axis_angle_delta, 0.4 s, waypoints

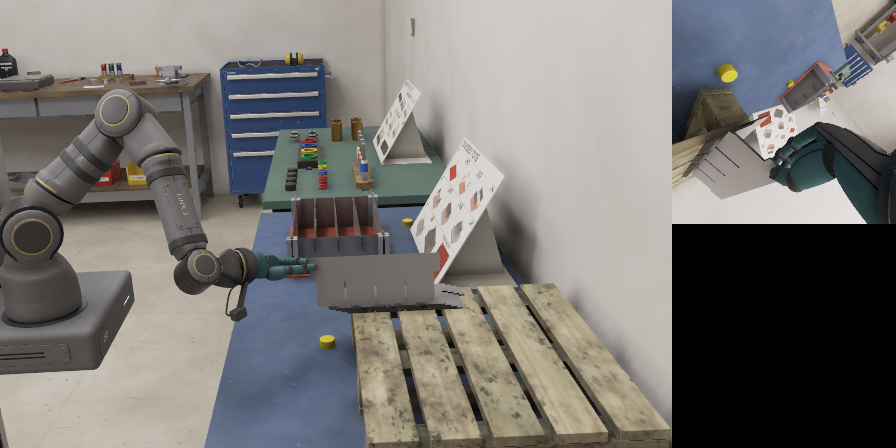R 556 -17 962, 100 -2 0, 2 97 -25, 0, tips 13 33 104, 20 44 105, 5 44 105. Base. Camera 566 -1206 1444, 3 95 -32, 100 -4 -3

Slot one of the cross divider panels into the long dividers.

position: -0.1 -1.8 0.2; rotation: 1.00 -0.05 0.01 14.4; thumb: 0.2 1.4 -0.6; index: -0.2 -0.6 -0.3; middle: -0.1 -0.7 -0.3
base: 0.0 0.0 0.0
